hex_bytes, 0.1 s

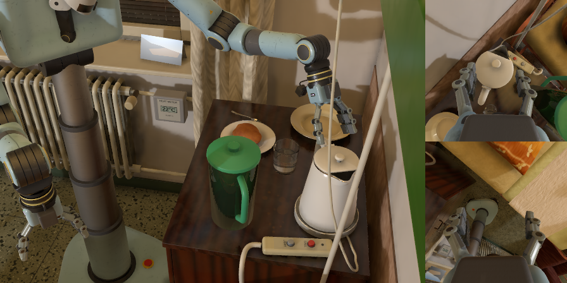R -346 833 669, 0 100 0, -83 0 -55, 104. L 308 791 977, 27 82 -50, -88 0 -48, 77. Camera 1075, -1 64 77, 100 1 0

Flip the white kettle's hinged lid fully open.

80080080080080080000180480788F800800800934
